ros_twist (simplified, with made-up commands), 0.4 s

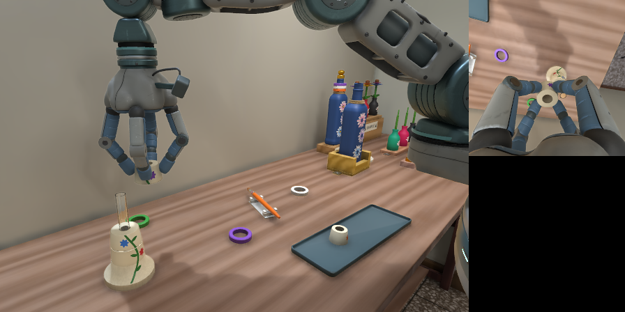R 637 211 212, -1 0 -100, 79 62 -1, 35, tips 0 -26 157, 27 0 157, 0 29 157, -27 0 157. Base. Camera 260 538 379, 50 -81 -30, -85 -53 0

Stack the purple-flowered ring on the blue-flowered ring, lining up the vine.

twist: {linear: {x: 0.067, y: 0.076, z: -0.004}, angular: {x: -0.01, y: 0.00, z: 0.00}}
gripper: {position: 0.021}
thumb: {thumb_x: 0.000, thumb_y: 0.000, thumb_z: 0.000}
index: {index_x: 0.000, index_y: 0.000, index_z: 0.000}
middle: {middle_x: 0.000, middle_y: 0.000, middle_z: 0.000}
ring: {ring_x: 0.000, ring_y: 0.000, ring_z: 0.000}
cmd_vel: {linear: {x: 0.000, y: 0.000}, angular: {z: 0.000}}
